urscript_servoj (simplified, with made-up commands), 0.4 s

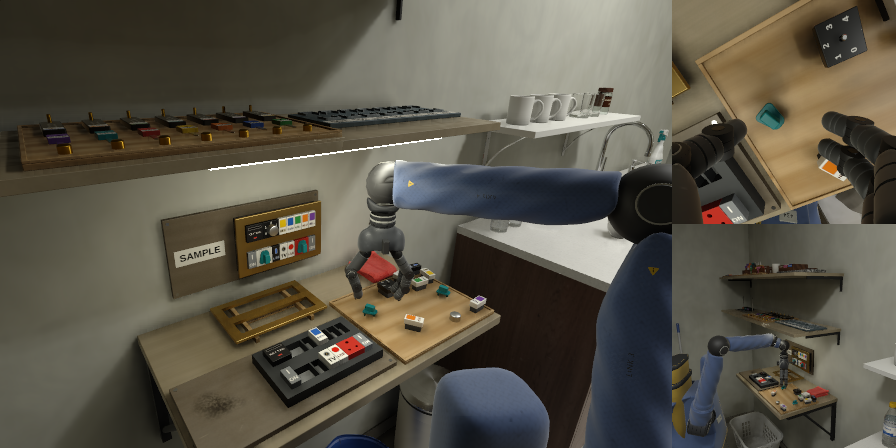R joints 165 11 -134 98 -59 69 -101, 618 -30 78, -1 0 -100, -5 -100 0, 74, tips 0 -49 177, 15 47 178, -15 47 178. Torso joints 187. Base. Camera -209 233 602, 91 -17 -38, -17 -98 2
servoj([2.8829, 0.1858, -2.3437, 1.7184, -1.0315, 1.2108, -1.7550])
rq_move(131)
set_thumb([0.000, -0.049, 0.177])
set_index([0.015, 0.047, 0.178])
set_middle([-0.015, 0.047, 0.178])
set_torso([0.187])
set_base([0.000, 0.000, 0.0000])

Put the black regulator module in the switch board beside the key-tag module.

servoj([2.8096, 0.1639, -2.4303, 1.5811, -1.1439, 1.1915, -2.3587])
rq_move(130)
set_index([0.015, 0.048, 0.178])
set_middle([-0.015, 0.048, 0.178])
set_base([0.000, 0.000, -0.0001])
